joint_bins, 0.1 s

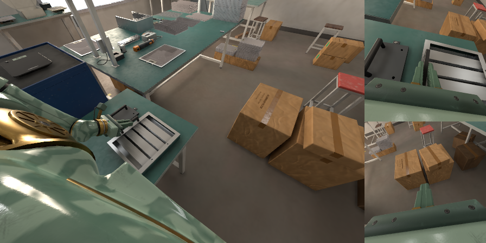R joints 28 59 -23 131 48 -91 -97, 526 -339 229, 81 -13 -58, -16 -99 0, 0. L joints 29 102 -92 120 -62 -43 -16, 313 479 66, 80 -7 -60, -8 -100 0, 11. Torso joints 296. Base. Head 35 52. Camera 143 41 575, 51 35 -79, 57 -82 0

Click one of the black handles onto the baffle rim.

128 128 128 128 128 128 128 0 128 126 128 126 128 128 129 1 128 128 128 128 128 128
